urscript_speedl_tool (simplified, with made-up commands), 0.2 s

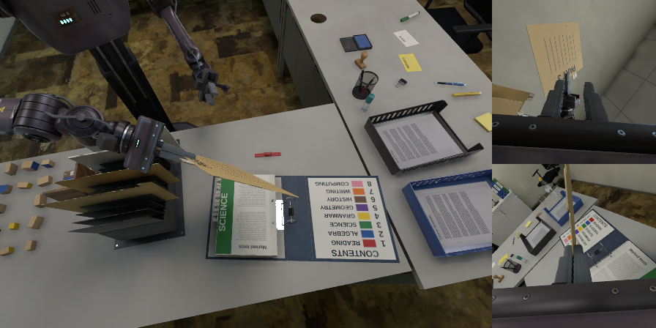R -150 452 249, 90 41 -16, -35 45 -82, 1. L -143 592 556, 32 -33 -89, 38 -82 44, 26. Base. Camera 1616, -5 89 46, 100 5 0

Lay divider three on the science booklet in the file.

right: speedl(in_tool([-0.190, -0.087, 0.109, -0.03, 0.02, 0.67]), a=5)
right: rq_move(255)
left: speedl(in_tool([0.000, 0.000, 0.000, 0.00, 0.00, 0.00]), a=5)
left: rq_move(195)
set_base([0.000, 0.000, 0.00])
